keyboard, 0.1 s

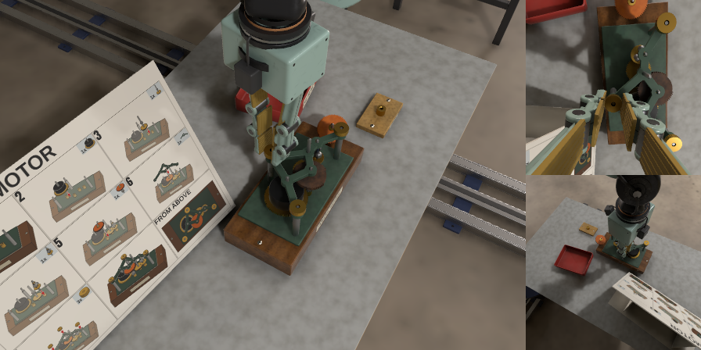R 16 688 552, 0 100 0, 74 0 -68, 24. Camera 834, 0 81 58, 100 0 0

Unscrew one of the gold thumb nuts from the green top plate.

> q3 z10
